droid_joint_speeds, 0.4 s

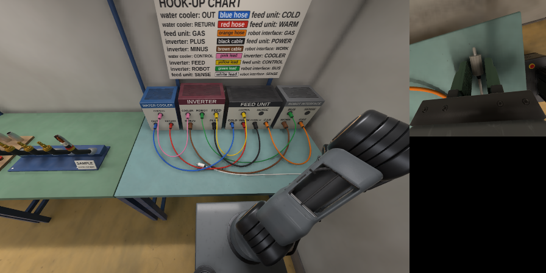R joints 56 27 115 -37 24 72, 283 -417 19, -3 -40 -92, -100 9 -1, 25. Torso joints 404. Base. Camera 17 164 628, 65 -2 -76, -3 -100 0

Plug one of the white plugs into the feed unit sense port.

[0.00, 0.00, 0.00, 0.00, 0.00, 0.00, 1.00, 0.000, 0.000, 0.000, 0.000]
